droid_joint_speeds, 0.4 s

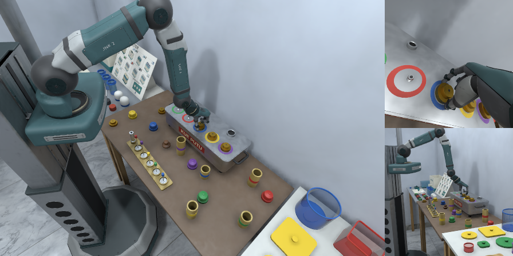R joints -14 58 113 -28 0, 551 141 141, 0 0 -100, 97 25 0, 18, tips -4 23 124, 32 67 125, 7 45 69. Torso joints 823. Camera 330 -589 900, 17 68 -72, 98 -18 6

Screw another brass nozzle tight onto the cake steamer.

[0.00, 0.00, 0.00, 0.00, 0.00, 0.90, 0.020, -0.001, -0.007, -0.014, 0.006, 0.002, 0.000, 0.000, 0.000, 0.000]
